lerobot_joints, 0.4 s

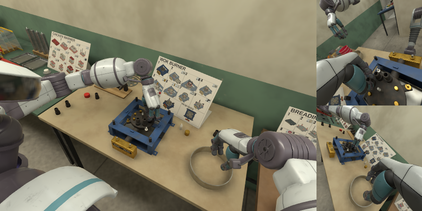R joints 90 105 -54 129 106 -54 -10, 502 -428 240, 0 0 -100, 82 58 0, 35, tips 22 30 153, 34 86 155, 9 86 154. L joints 98 26 -65 95 101 -85 -54, 649 -61 124, 0 0 -100, 50 87 0, 9, tips 22 -43 153, 34 -70 155, 9 -73 155. Torso joints 389. Base. Camera 102 -351 768, 67 30 -68, 46 -88 6
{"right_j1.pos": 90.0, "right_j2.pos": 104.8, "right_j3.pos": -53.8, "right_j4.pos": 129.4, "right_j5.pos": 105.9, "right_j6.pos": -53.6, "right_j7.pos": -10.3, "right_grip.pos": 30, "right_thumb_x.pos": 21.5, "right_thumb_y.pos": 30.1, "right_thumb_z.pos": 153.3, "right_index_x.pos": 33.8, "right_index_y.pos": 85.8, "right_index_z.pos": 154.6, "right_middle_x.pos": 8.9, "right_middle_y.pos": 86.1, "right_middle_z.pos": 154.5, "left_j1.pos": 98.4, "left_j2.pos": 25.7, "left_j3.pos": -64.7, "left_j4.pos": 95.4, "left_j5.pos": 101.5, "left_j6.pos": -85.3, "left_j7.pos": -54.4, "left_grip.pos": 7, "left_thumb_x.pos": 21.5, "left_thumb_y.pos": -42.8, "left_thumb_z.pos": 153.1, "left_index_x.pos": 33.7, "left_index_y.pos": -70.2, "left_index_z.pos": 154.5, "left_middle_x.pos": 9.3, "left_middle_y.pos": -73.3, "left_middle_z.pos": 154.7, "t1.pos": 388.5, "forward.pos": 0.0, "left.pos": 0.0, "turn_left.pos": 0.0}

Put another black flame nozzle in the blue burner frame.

{"right_j1.pos": 88.9, "right_j2.pos": 98.8, "right_j3.pos": -51.3, "right_j4.pos": 125.3, "right_j5.pos": 103.7, "right_j6.pos": -56.7, "right_j7.pos": -9.8, "right_grip.pos": 28, "right_thumb_x.pos": 21.5, "right_thumb_y.pos": 31.1, "right_thumb_z.pos": 153.3, "right_index_x.pos": 33.8, "right_index_y.pos": 84.8, "right_index_z.pos": 154.6, "right_middle_x.pos": 8.9, "right_middle_y.pos": 85.1, "right_middle_z.pos": 154.5, "left_j1.pos": 98.4, "left_j2.pos": 25.7, "left_j3.pos": -64.7, "left_j4.pos": 95.3, "left_j5.pos": 101.5, "left_j6.pos": -85.3, "left_j7.pos": -54.4, "left_grip.pos": 7, "left_thumb_x.pos": 21.5, "left_thumb_y.pos": -41.7, "left_thumb_z.pos": 153.1, "left_index_x.pos": 33.8, "left_index_y.pos": -71.3, "left_index_z.pos": 154.7, "left_middle_x.pos": 9.2, "left_middle_y.pos": -74.4, "left_middle_z.pos": 154.6, "t1.pos": 388.5, "forward.pos": 0.0, "left.pos": 0.1, "turn_left.pos": 0.0}
